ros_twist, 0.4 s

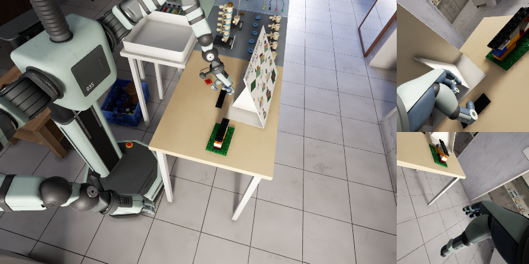R 453 -291 152, 0 0 -100, 82 57 0, 81, tips 13 -10 103, 18 89 104, 3 90 105, -11 90 102. L 493 348 107, -11 -5 -99, -99 -12 12, 30, tips 13 -10 91, 13 -68 91, 5 -37 62, -8 -34 55. Base. Camera 710 -426 908, -22 53 -82, 91 42 3

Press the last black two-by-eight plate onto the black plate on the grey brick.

right_twist: {linear: {x: 0.000, y: 0.001, z: 0.000}, angular: {x: 0.00, y: 0.00, z: 0.00}}
right_gripper: {position: 0.081}
right_thumb: {thumb_x: 0.000, thumb_y: 0.000, thumb_z: 0.000}
right_index: {index_x: 0.000, index_y: 0.000, index_z: 0.000}
right_middle: {middle_x: 0.000, middle_y: 0.000, middle_z: 0.000}
right_ring: {ring_x: 0.000, ring_y: 0.000, ring_z: 0.000}
left_twist: {linear: {x: -0.028, y: 0.166, z: -0.102}, angular: {x: 0.09, y: -0.02, z: 0.00}}
left_gripper: {position: 0.030}
left_thumb: {thumb_x: 0.000, thumb_y: 0.000, thumb_z: 0.000}
left_index: {index_x: 0.000, index_y: 0.000, index_z: 0.000}
left_middle: {middle_x: 0.000, middle_y: 0.000, middle_z: 0.000}
left_ring: {ring_x: 0.000, ring_y: 0.000, ring_z: 0.000}
cmd_vel: {linear: {x: 0.000, y: 0.000}, angular: {z: 0.000}}
